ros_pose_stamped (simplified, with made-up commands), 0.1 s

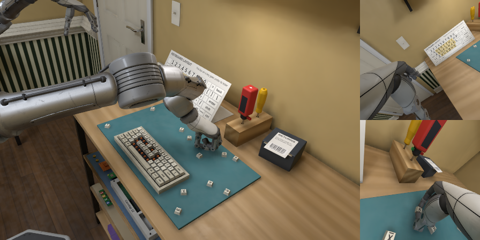R 752 -310 12, 4 -4 -100, 64 -77 6, 4, tips 17 36 122, 19 65 124, 7 47 80, -11 44 71. L 567 322 294, 0 0 -100, -100 0 0, 104, tips 9 10 133, 25 -112 135, 7 -113 135, -11 -113 131. Base. Camera 195 -836 675, 51 63 -58, 80 -60 5
right_pose: {position: {x: 0.7521, y: -0.3097, z: 0.0115}, orientation: {x: 0.941, y: 0.338, z: 0.010, w: 0.026}}
right_gripper: {position: 0.0036}
right_thumb: {thumb_x: 0.0173, thumb_y: 0.0360, thumb_z: 0.1220}
right_index: {index_x: 0.0188, index_y: 0.0647, index_z: 0.1237}
right_middle: {middle_x: 0.0068, middle_y: 0.0469, middle_z: 0.0799}
right_ring: {ring_x: -0.0107, ring_y: 0.0437, ring_z: 0.0708}
left_pose: {position: {x: 0.5669, y: 0.3224, z: 0.2936}, orientation: {x: 0.708, y: -0.707, z: -0.001, w: 0.001}}
left_gripper: {position: 0.1037}
left_thumb: {thumb_x: 0.0088, thumb_y: 0.0099, thumb_z: 0.1331}
left_index: {index_x: 0.0249, index_y: -0.1125, index_z: 0.1348}
left_middle: {middle_x: 0.0065, middle_y: -0.1126, middle_z: 0.1353}
left_ring: {ring_x: -0.0114, ring_y: -0.1132, ring_z: 0.1313}
base: {forward: 0.0000, left: 0.0000, turn_left: 0.000}

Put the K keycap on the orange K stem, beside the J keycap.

right_pose: {position: {x: 0.7514, y: -0.3089, z: 0.0244}, orientation: {x: 0.939, y: 0.342, z: 0.009, w: 0.026}}
right_gripper: {position: 0.0022}
right_thumb: {thumb_x: 0.0173, thumb_y: 0.0370, thumb_z: 0.1214}
right_index: {index_x: 0.0189, index_y: 0.0640, index_z: 0.1231}
right_middle: {middle_x: 0.0068, middle_y: 0.0469, middle_z: 0.0790}
right_ring: {ring_x: -0.0107, ring_y: 0.0437, ring_z: 0.0704}
left_pose: {position: {x: 0.5671, y: 0.3222, z: 0.2937}, orientation: {x: 0.708, y: -0.707, z: 0.000, w: 0.002}}
